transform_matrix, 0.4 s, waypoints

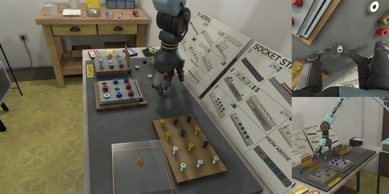R 648 354 54, 3 4 -100, 71 70 5, 15, tips 0 -21 175, 30 109 169, 0 17 178, -30 109 169. Camera 434 -233 483, 19 77 -61, 98 -18 7
matrix: -0.702 0.711 0.032 0.648 0.712 0.701 0.038 0.354 0.005 0.049 -0.999 0.054; gripper: 0.015; thumb: 0.000 -0.021 0.175; index: 0.030 0.109 0.169; middle: 0.000 0.017 0.178; ring: -0.030 0.109 0.169

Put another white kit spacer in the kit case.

matrix: -0.709 0.705 0.032 0.599 0.706 0.707 0.038 0.357 0.005 0.050 -0.999 0.110; gripper: 0.001; thumb: 0.000 -0.016 0.174; index: 0.030 0.104 0.172; middle: 0.000 0.009 0.175; ring: -0.030 0.105 0.172
